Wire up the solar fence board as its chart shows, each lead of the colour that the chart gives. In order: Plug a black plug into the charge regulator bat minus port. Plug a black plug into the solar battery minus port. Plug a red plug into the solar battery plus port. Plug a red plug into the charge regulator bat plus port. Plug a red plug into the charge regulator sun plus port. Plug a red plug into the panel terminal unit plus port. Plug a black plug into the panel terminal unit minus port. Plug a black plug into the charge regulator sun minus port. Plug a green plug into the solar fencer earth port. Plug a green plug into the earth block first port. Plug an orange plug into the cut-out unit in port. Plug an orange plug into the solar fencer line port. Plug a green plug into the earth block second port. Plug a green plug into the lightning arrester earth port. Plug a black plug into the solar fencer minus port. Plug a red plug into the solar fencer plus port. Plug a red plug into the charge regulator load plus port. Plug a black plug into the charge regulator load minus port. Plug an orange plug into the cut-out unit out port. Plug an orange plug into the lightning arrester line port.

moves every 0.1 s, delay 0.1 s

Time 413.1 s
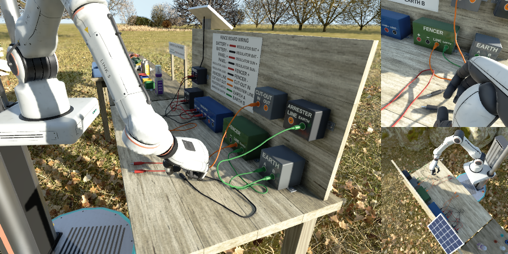C524 R496611407485590540593499538008t524546654i525589657m509562605r486557594l470555585e427472402

hold
R499498501500500500500
hold
hold
hold
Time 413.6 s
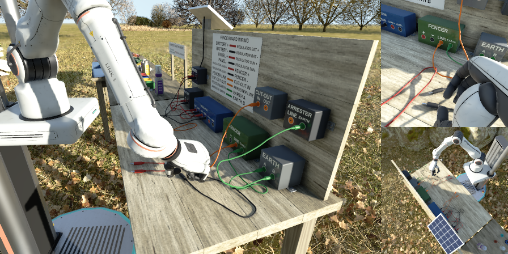C524 R495612407482591539591500541008t524546654i525589657m509562605r486557594l470555585e428474402

hold
R499500500
R499500501
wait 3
R497506508500497500500
R495514516500495500500
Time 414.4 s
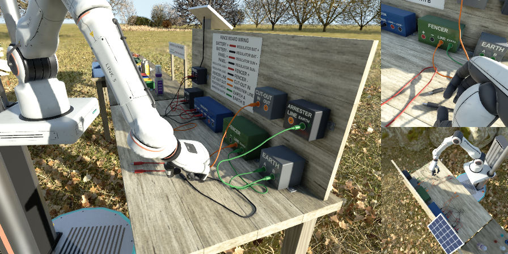C524 R495613407482591539591500542008t524546654i525589657m509562605r486557594l470555585e428474402

R495519516500495500500
R497520512500496500500
R498516506
R499510502500499499500
R497505499
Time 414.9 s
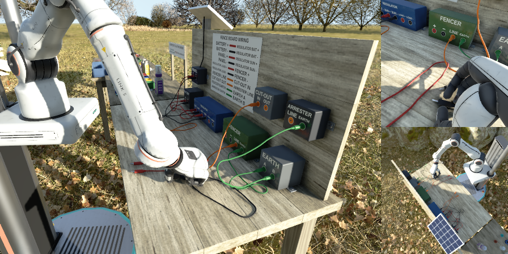C524 R494622413479590537588500548008t524546654i525588657m509562605r486557594l470555585e433480402

R495503498
R496504500
R499503501
R500503501
hold
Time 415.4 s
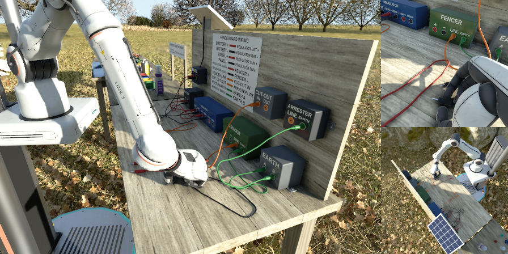C524 R493624413480591537587499548008t525545654i525588656m509562605r486557594l470555585e434481401

Rt499500501
hold
Rt499502501i500498501
Rt499504501i500496501
R499502501
Rt499504500i500496500
Rt499503500i500495500
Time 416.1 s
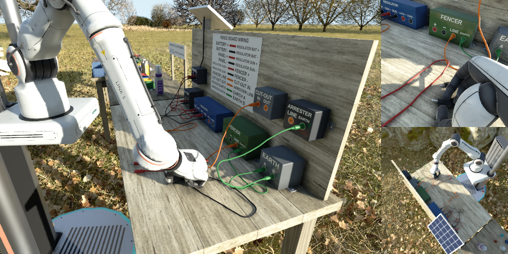C524 R493624413480591537587500548004t525548654i525584656m509562605r486557594l470555585e434481401

hold
Rt499503501i500496501
Ri500500501
Rt499500500i500499500
Rt500502498i501497498m500500497r500500497l500500497
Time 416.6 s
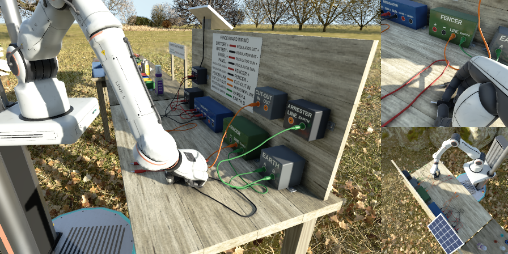C524 R493624413480591537588500548000t525551655i526580657m509562605r486557594l470555585e434481401

Rt500503498i501495497m500499495r500500496l501500496
Rr500500496
Rt500505499i501495499m500500495r500500496l501501496
Rm500500495r500500496
Rr499500496l501501497
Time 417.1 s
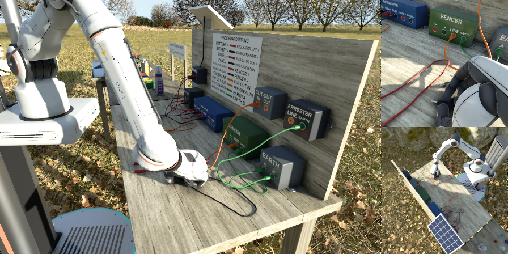C524 R493624413480591537587500548000t526551653i526579656m509561600r486557589l470556580e434481401

Ri500495498m500500496r499501496l500501497
Rm500500496r500501496l500501497
Rt500508497i501493497m500501496r500501496l500501497
R499500501t501516493i503486492m500502498r500502498l500501498
R498497501t502524488i504479487m500502499
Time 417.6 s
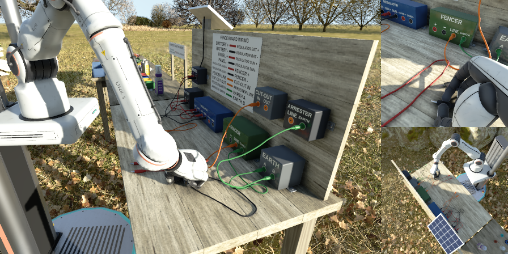C524 R493624413480591537587500548000t526551654i526578656m509562593r486558583l470558575e434481401

R499493501t502524487i504479486m500501499r499502499l500501499
R499488500500501499500t502523487i503479487m500501498r499502498l500501498
R498481502500506496500t502519490i503482490m500501496r500501497
R497477506500511492500t501515493i502486493m500501496r500501497l500501497
R496476511500515491500t501511495i502489495r500502497
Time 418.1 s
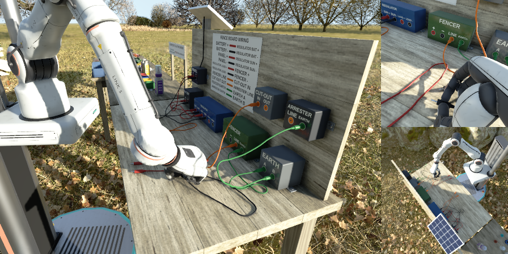C524 R493619413483591538589498545000t525553654i527578656m509564589r486561580l469559573e431477402

R495477516500517493500t501514493i503487493m500500499r499501499l500500499
R495480521500517496500t501517492i502484491m500500501l501500501
R495482525500518497500t502519490i502482489r500500501
R495484526500518498500t503521488i502480487
R495485526500518500500t504524486i502478484
